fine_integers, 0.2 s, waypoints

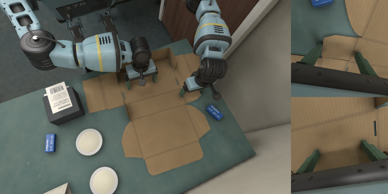R 537 91 16, 17 -2 -98, -11 -99 0, 109. L 661 280 17, -1 -7 -100, -11 -99 7, 86. Base. Camera 820 -54 738, -28 18 -94, 41 91 5
53719,9057,1613,31152,-1737,2755,10901,66078,27996,1716,30706,-1665,-40,8644,0,0,0

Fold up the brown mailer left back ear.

53685,9145,-179,31243,-1788,2661,10902,66078,27095,2908,30004,-1627,-99,8417,3,-1,2
